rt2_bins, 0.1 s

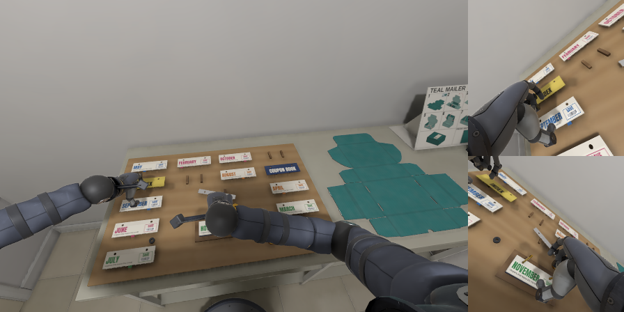R 415 13 956, -1 3 -100, 100 0 -1, 37, tips 15 11 113, 15 82 114, 6 44 74, -10 40 66, -21 39 60. L 541 282 943, 0 0 -100, -100 1 0, 37, tips 15 -11 113, 15 -83 114, 6 -43 74, -10 -40 66, -22 -39 59. Base. Camera 128 -11 1550, 67 -9 -73, -13 -99 0

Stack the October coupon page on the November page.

0 144 123 129 128 128 128 157 128 128 128 128 128 128 128 128 128 128 128 128 128 128 128 128 128 128 128 128 128 157 128 128 128 128 128 128 128 128 128 128 128 128 128 128 128 128 128 128
